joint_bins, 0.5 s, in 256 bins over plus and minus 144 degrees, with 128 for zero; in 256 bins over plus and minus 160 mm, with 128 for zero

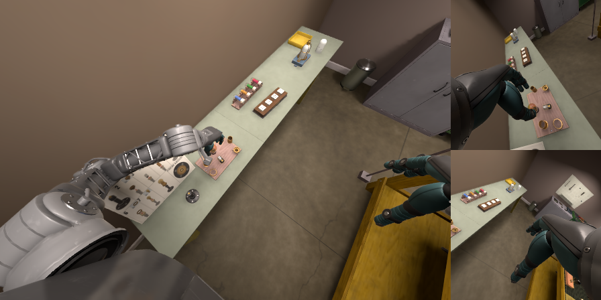R joints 104 60 -69 131 82 -98 69, 420 -184 1466, 0 0 -100, 100 0 0, 96, tips 15 -12 123, 21 106 124, 4 106 125, -13 107 122. L joints 2 44 -16 142 23 -92 43, 408 229 1190, -1 0 -100, -100 -1 1, 53, tips 15 -13 124, 23 -81 125, 6 -81 125, -10 -40 66. Torso joints 605. Base. Camera 210 35 1748, 35 24 -91, 57 -82 0

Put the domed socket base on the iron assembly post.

128 128 128 128 128 128 128 255 128 128 128 128 128 128 128 128 128 128 128 128 128 128 128 128 128 128 128 142 128 128 128 128 128 128 128 128 128 128 128 128 128 111 129 123
